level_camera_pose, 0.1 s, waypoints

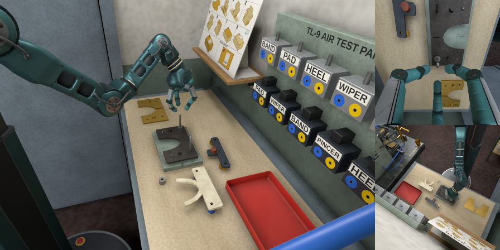R -24 490 833, 0 100 0, -97 0 24, 36, tips 0 -26 152, 23 13 152, -22 13 152. Base. Camera 655, 1 57 82, 100 -1 0
R494622458500600500403500524036t500500500i500500500m500500500 B500500500

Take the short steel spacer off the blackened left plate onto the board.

R494634458500600500403500524036m501500500
